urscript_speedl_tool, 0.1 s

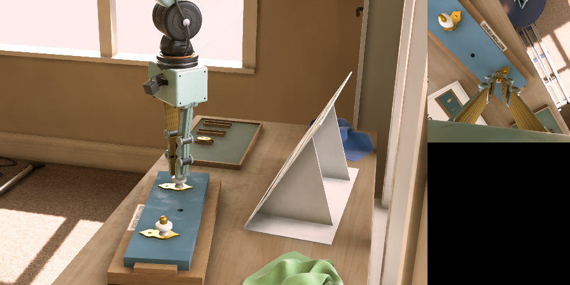R -74 601 1374, 0 100 0, -57 0 82, 14. Base. Camera 705, 0 37 93, 100 -1 0

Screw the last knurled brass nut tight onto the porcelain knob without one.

speedl(in_tool([0.000, 0.000, 0.000, 0.00, -0.02, 0.03]), a=5)
rq_move(214)
set_base([0.000, 0.000, 0.00])
